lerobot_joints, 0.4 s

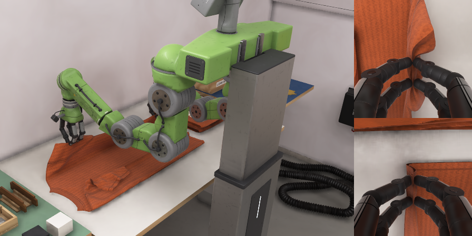R joints 9 -2 56 64 109 161 -81, 520 -270 874, 2 0 -100, -100 0 -2, 0, tips 19 -7 147, 18 8 147, -18 7 147, -18 -8 147. L joints 3 0 71 47 107 163 -76, 542 222 920, 1 0 -100, 100 1 1, 0, tips 18 7 146, 18 -9 147, -18 -7 147, -18 8 147. Torso joints 662. Base. Camera -664 1171 1776, 53 -72 -44, -78 -62 6
{"right_j1.pos": 9.5, "right_j2.pos": -1.6, "right_j3.pos": 56.0, "right_j4.pos": 64.3, "right_j5.pos": 108.6, "right_j6.pos": 161.2, "right_j7.pos": -80.8, "right_grip.pos": 0, "right_thumb_x.pos": 18.5, "right_thumb_y.pos": -7.0, "right_thumb_z.pos": 146.9, "right_index_x.pos": 18.4, "right_index_y.pos": 8.5, "right_index_z.pos": 146.7, "right_middle_x.pos": -18.4, "right_middle_y.pos": 7.5, "right_middle_z.pos": 146.7, "right_ring_x.pos": -18.4, "right_ring_y.pos": -8.1, "right_ring_z.pos": 147.2, "left_j1.pos": 3.2, "left_j2.pos": 0.5, "left_j3.pos": 70.9, "left_j4.pos": 46.9, "left_j5.pos": 107.2, "left_j6.pos": 162.7, "left_j7.pos": -75.7, "left_grip.pos": 0, "left_thumb_x.pos": 18.2, "left_thumb_y.pos": 6.7, "left_thumb_z.pos": 146.3, "left_index_x.pos": 18.4, "left_index_y.pos": -8.9, "left_index_z.pos": 146.5, "left_middle_x.pos": -18.4, "left_middle_y.pos": -7.4, "left_middle_z.pos": 146.8, "left_ring_x.pos": -18.4, "left_ring_y.pos": 8.2, "left_ring_z.pos": 146.9, "t1.pos": 662.1, "forward.pos": 0.0, "left.pos": 0.0, "turn_left.pos": 0.0}

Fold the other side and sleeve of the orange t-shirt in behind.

{"right_j1.pos": 10.6, "right_j2.pos": -8.4, "right_j3.pos": 53.1, "right_j4.pos": 77.7, "right_j5.pos": 113.2, "right_j6.pos": 157.4, "right_j7.pos": -78.0, "right_grip.pos": 0, "right_thumb_x.pos": 18.4, "right_thumb_y.pos": 26.0, "right_thumb_z.pos": 124.4, "right_index_x.pos": 18.4, "right_index_y.pos": -36.7, "right_index_z.pos": 112.1, "right_middle_x.pos": -18.4, "right_middle_y.pos": -37.0, "right_middle_z.pos": 111.9, "right_ring_x.pos": -18.4, "right_ring_y.pos": 36.4, "right_ring_z.pos": 111.7, "left_j1.pos": 3.4, "left_j2.pos": -15.9, "left_j3.pos": 78.0, "left_j4.pos": 59.6, "left_j5.pos": 107.2, "left_j6.pos": 162.5, "left_j7.pos": -75.8, "left_grip.pos": 0, "left_thumb_x.pos": 18.3, "left_thumb_y.pos": -24.5, "left_thumb_z.pos": 124.7, "left_index_x.pos": 18.4, "left_index_y.pos": 34.9, "left_index_z.pos": 112.8, "left_middle_x.pos": -18.4, "left_middle_y.pos": 36.3, "left_middle_z.pos": 112.2, "left_ring_x.pos": -18.4, "left_ring_y.pos": -36.5, "left_ring_z.pos": 112.1, "t1.pos": 662.1, "forward.pos": -0.1, "left.pos": 0.0, "turn_left.pos": 0.0}
